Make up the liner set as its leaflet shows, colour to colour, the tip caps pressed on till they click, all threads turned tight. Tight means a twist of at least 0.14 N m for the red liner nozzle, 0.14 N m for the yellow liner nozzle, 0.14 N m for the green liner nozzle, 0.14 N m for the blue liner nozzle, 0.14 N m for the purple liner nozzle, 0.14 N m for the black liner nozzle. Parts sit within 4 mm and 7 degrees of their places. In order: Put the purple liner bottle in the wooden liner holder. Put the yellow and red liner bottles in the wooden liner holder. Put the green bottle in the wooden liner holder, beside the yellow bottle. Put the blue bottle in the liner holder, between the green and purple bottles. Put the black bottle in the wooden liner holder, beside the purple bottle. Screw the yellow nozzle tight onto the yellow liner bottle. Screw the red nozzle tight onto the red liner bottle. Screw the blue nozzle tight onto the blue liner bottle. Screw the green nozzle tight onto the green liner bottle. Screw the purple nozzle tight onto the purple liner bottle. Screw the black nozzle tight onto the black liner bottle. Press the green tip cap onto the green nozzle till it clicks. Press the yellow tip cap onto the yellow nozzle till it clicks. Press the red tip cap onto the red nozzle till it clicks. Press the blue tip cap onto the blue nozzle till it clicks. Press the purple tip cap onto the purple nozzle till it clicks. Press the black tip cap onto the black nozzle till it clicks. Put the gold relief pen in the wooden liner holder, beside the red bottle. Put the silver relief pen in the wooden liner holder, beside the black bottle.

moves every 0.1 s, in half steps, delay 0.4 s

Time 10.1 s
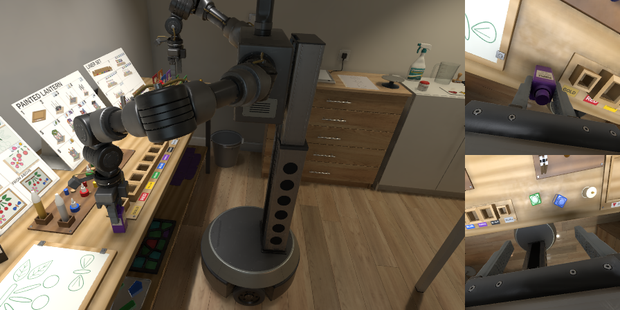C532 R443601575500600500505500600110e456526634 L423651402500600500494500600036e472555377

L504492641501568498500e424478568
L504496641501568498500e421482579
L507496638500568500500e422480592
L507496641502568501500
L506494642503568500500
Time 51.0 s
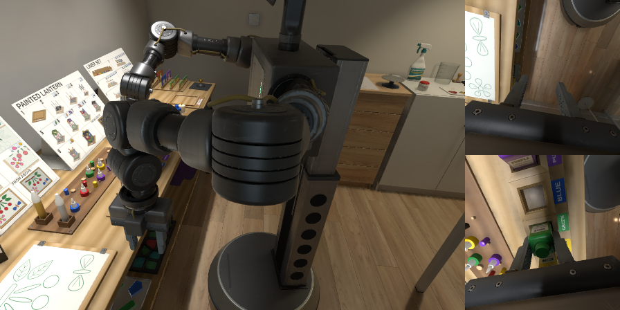C532 R423652471500600500599500488035e442551521 L461625351500600500599500488051e509540318

R500478500
R501454506
R503436527500502500500
R506432553500508500500
R510448589501512498500
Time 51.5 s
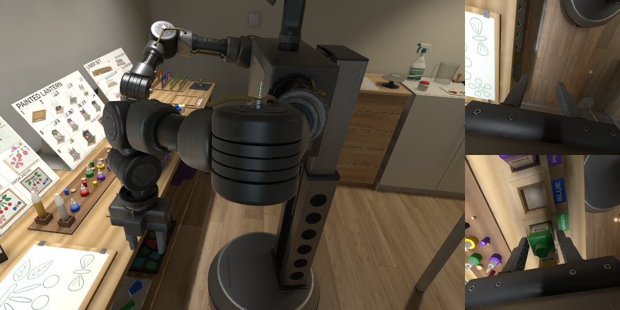C532 R423651471500600500599500489050e442550522 L461625351500600500599500488051e509540318

R512468617501516498503
R514480628500518500500
R514480628500518500504
R517480628501516498500
R515480629501518498500e544480613
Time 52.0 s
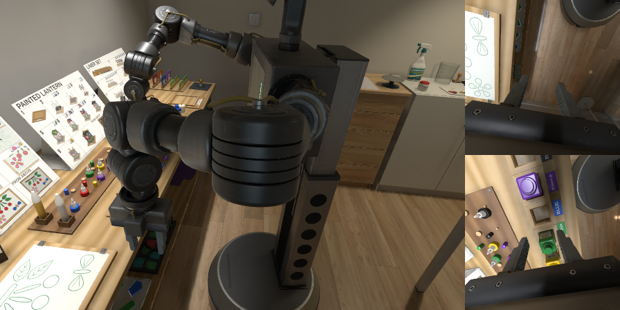C532 R425637489500600500598500480050e444539540 L461625351500600500599500488051e509540318

R515480629501518498500
R514480628500518500503
R514480628500518500500
R514482628501516498500
R515484629501516498500e572500589
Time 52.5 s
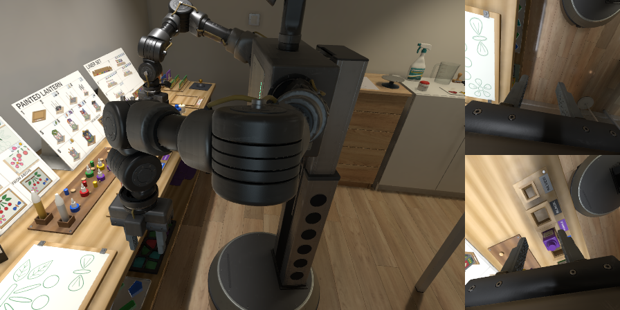C532 R429631523500600500594500465054e455535572 L461625351500600500599500488051e509540318

R515488629501518498500e573504580
R515494629502518501500e573512573
R513502630502518501500
R513520625501518498500
R512538617501518498500
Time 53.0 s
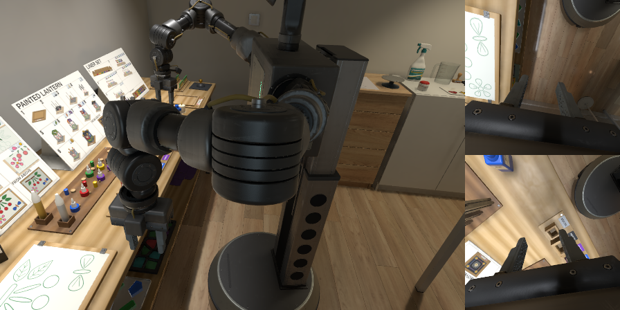C532 R433627558500600500587500450057e474535598 L461625351500600500599500488051e509540318

R509548593502514501500
R507548569502512501500
R506530536
R499510512
hold
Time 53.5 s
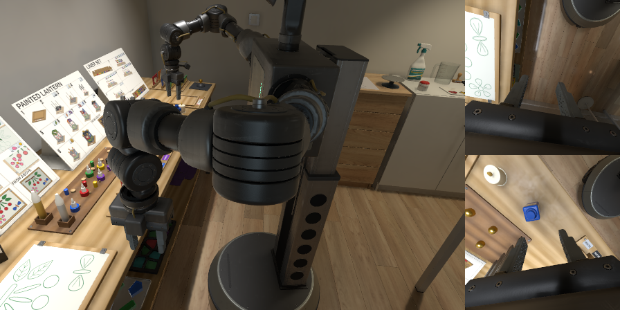C532 R436633589500600499578500437057e489544612 L461625352500600500599500488051e509540318

hold
hold
hold
R501518498
R501538498e494522501
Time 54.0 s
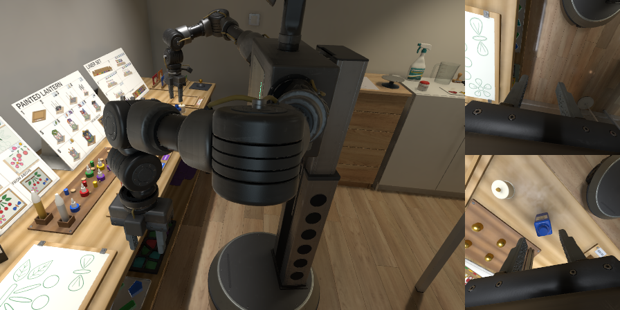C532 R437637594500600500576500435057e490546614 L461625351500600500599500488051e509540318

R500556500e492534501
R500562500e490542500
R502558501e493542503
R502546501500500500467
R501524498
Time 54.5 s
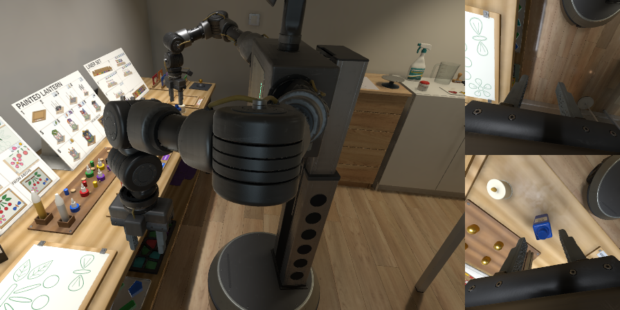C532 R437644593500600500576500435057e489551614 L461625351500600500599500488051e509540318

R501508498
hold
hold
hold
R500496500
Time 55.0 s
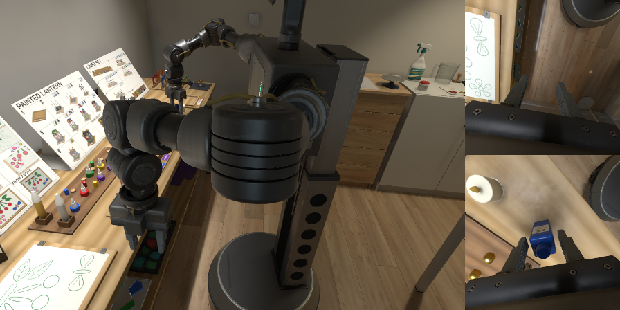C532 R437654593500600500576500435039e487557613 L461625352500600500599500488051e509539318

R500476500
R500450497
R498416486500496500500
R497392473500492500500
R496378460500488500500e501438488
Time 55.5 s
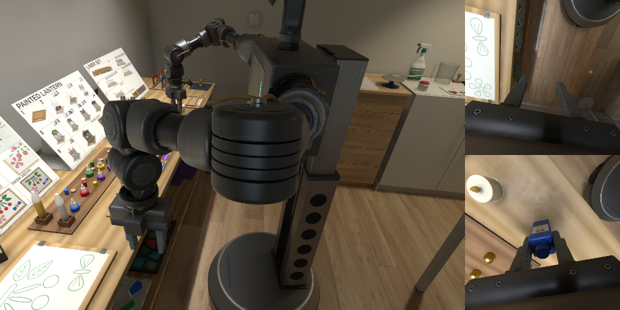C532 R437653593500600500576500435035e488556614 L461625352500600500599500488051e509539318

R495380452501484498500e492420477
R493384438501482498500e483412466
R492402423501482498500e477412456
R490440401501482498500e461428445
R486476379500482500500e445450436
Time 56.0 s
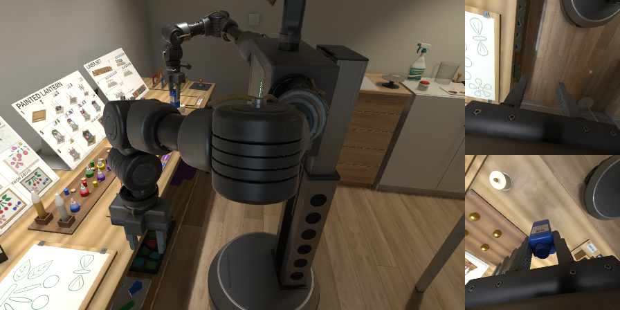C532 R436625586499600500581500442035e489543612 L461625352500600500599500488051e509540318

R484500368498484499500e434470431
R485508366498484499500e432480427
R487516367498484499500e429488417
R486524369497484500500e431496414
R486528369497484500500
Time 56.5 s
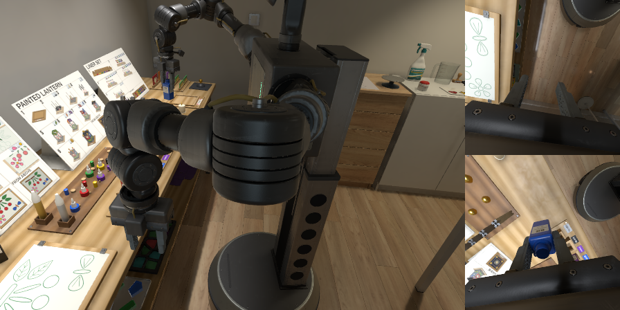C532 R433612562500600501589501454035e481528601 L461625351500600500599500488051e509540318

R486528369499484502500
R485528366500482500500
R486528369500482500500
R486530369499484502500
R487538377497484500500
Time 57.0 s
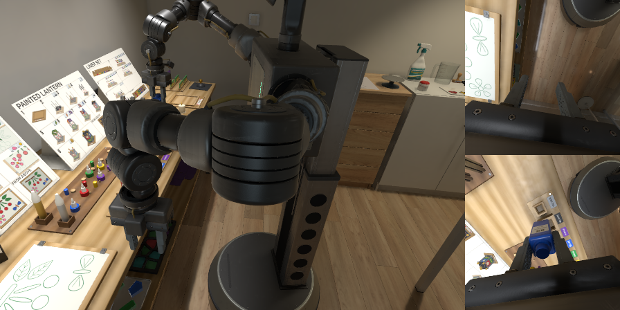C532 R429618524500600501595500469035e459526572 L461625352500600500599500488051e509540318

R490566404497484500500
R493590438499484502500
R497586470499490502500
R499560492
R499530502
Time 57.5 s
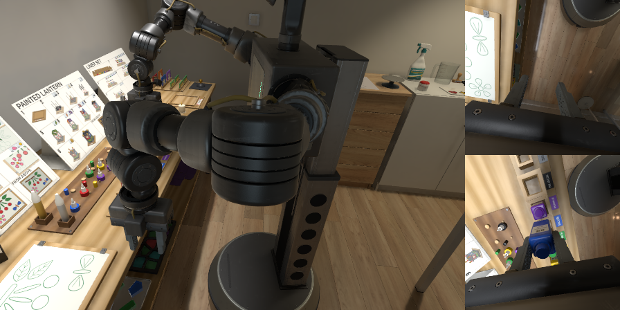C532 R426629491500600500599500484035e447533543 L461625351500600500599500488051e509540318

hold
hold
hold
R500508500
R500518503
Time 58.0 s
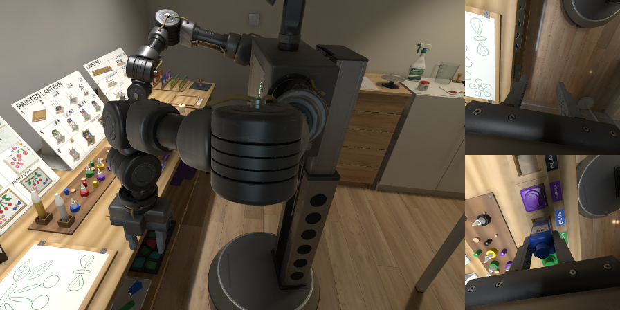C532 R425642487500600500599500488035e443543538 L461625352500600500599500488051e509540318

R502528501
R502536501
R500536500
R500532500
R500518500
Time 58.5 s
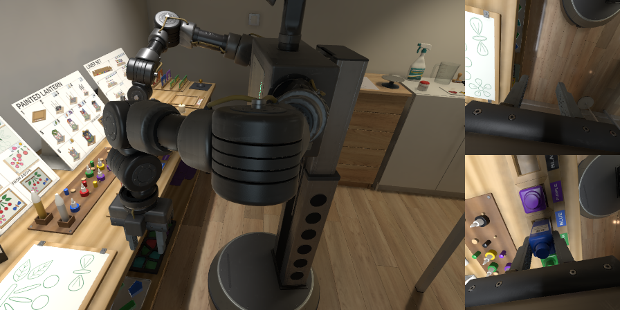C532 R425646488500600500599500488035e443546538 L461625351500600500599500488051e509540318

hold
hold
R502502501500498500515
hold
hold
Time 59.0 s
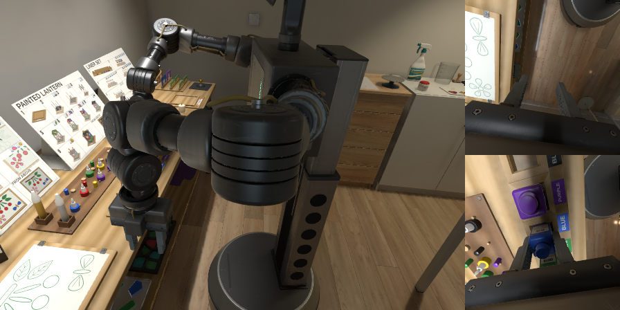C532 R425652488500600500599500488035e442550537 L461625351500600500599500488051e509540318

R500500500
R500486500
R500462500
R504442515
R511430540
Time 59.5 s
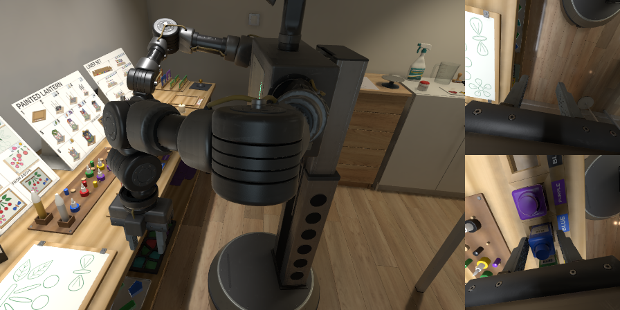C532 R425653488500600500599500489050e442551537 L461625351500600500599500488051e509540318

R518436574
R526454607e531454604
R532470627
R533474629
R531476628
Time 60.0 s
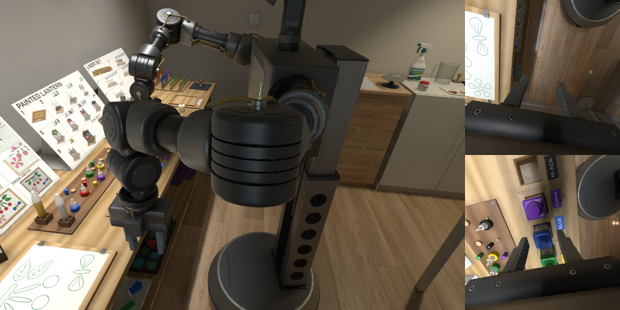C532 R427638496499600500599501489050e445540547 L461625351500600500599500488051e509540318

R533474629
R533474629e575488611
R534474631e583492604
R534478631e590504601
R533482632e594512595
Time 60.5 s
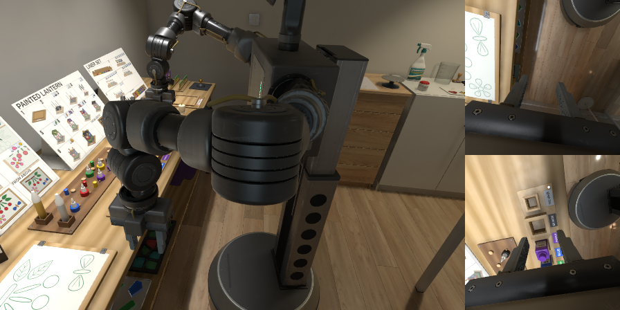C532 R436631530499600500599501489050e459534580 L461625351500600500599500488051e509540318

R530488620e587518577
R525492599e573520560
R517494566
R506496529
R500500507
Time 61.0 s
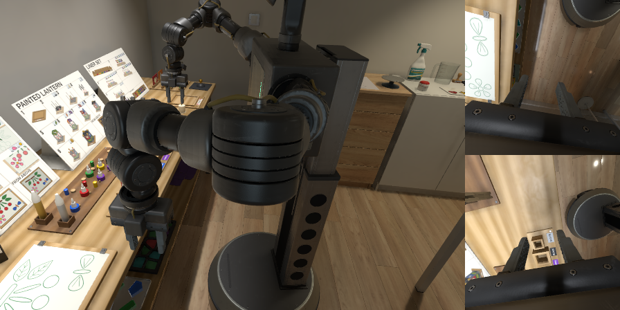C532 R444626561500600499599500489050e479535602 L461625352500600500599500488051e509540318

hold
hold
B501500496
B505500485
B510500469
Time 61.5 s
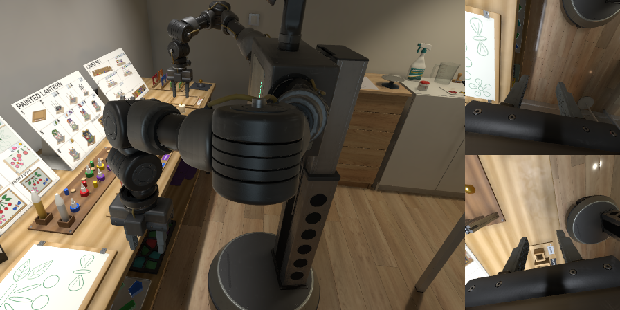C532 R447625572500600500599500489050e490538611 L461625351500600500599500488051e509540318

R499502502 L496500502 B514499453
R499504504 L494500505 B517499442
R501502506500502500500 B520499435
L500498503 B522499431
B521499432
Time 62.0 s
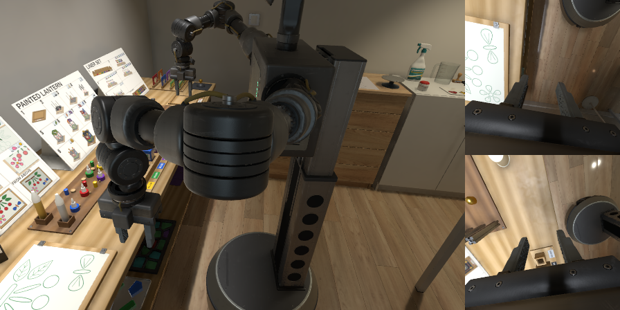C532 R451624579500600500599500483050e494538614 L451625357499600500598501482051e500540320

B520499436
B517499443
B513499456
B509500473
R501498496 L504500495 B504500489
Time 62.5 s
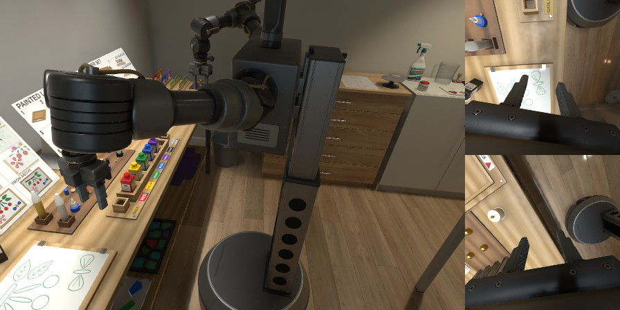C532 R472625604500600500590500456050e526538627 L413625391500600500590500456051e447539344

hold
R498496496 L502500494
hold
hold
hold
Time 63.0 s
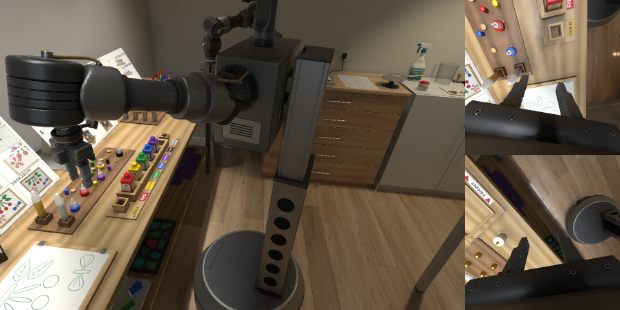C532 R481625612500600500586500448050e536538629 L403625405500600500585500448051e432539354

hold
hold
L471502479500504500500
L438502460500506500504
L408506443498508499500
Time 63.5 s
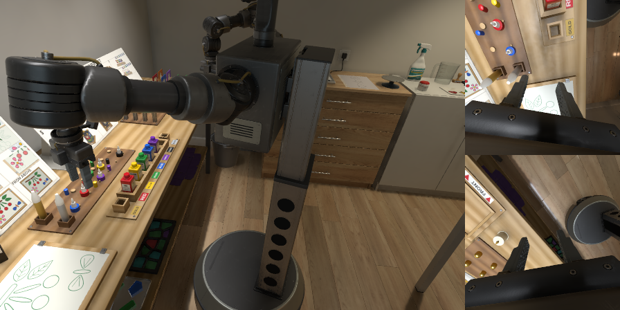C532 R481625612500600500586500448050e536538629 L403625404500600500585500448051e432539354

L391506432498512499503
L382506425500512500500e473494535
L382508425500512503500
L387520428498512503500
L395536434499512502500
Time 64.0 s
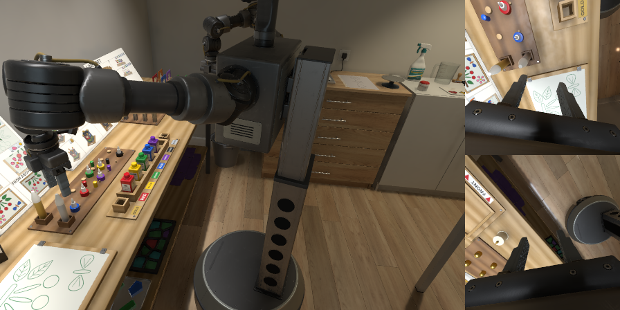C532 R481625611500600500586500448050e536538629 L385626393501600500582499443057e430541356

L409548445499512502500e442560574
L432552458499510502500e451568568
L463538476e470548545
L484512491
L497498500
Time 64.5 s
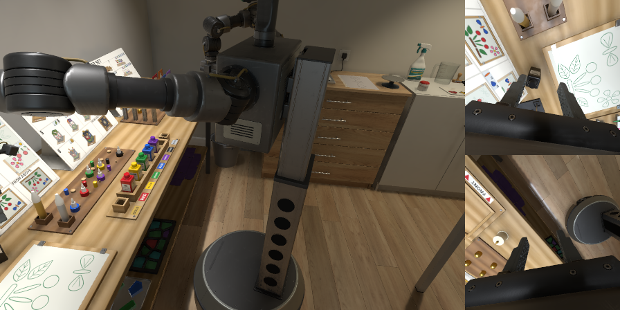C532 R481625611500600500586500448050e536538629 L357632376501600501575500434057e417547373

hold
L500500500499500502500
hold
L500510500
L500526500
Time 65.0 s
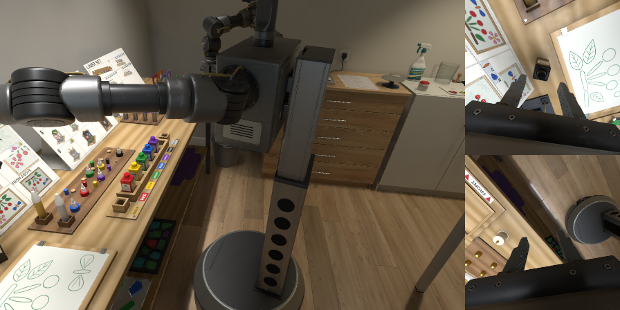C532 R481625611500600500586500448050e536538629 L352637372501600500574500433057e413553380

L500544500
L499560502e496548509
L499564502e494552508
L499556502500502500500e496540509
L499538502500502500467e497528510
